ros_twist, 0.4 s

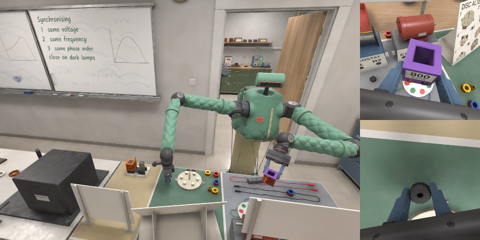R 669 -808 42, 0 0 -100, -98 -19 0, 35. L 833 -240 275, 63 -48 -62, -61 -80 0, 56. Base. Camera 1537 -685 933, -89 -4 -45, -4 100 -1

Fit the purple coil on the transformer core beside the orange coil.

right_twist: {linear: {x: -0.018, y: -0.022, z: 0.187}, angular: {x: -0.12, y: -0.10, z: 0.15}}
right_gripper: {position: 0.000}
left_twist: {linear: {x: -0.001, y: 0.001, z: 0.001}, angular: {x: 0.00, y: 0.00, z: 0.00}}
left_gripper: {position: 0.046}
cmd_vel: {linear: {x: 0.000, y: 0.000}, angular: {z: 0.000}}
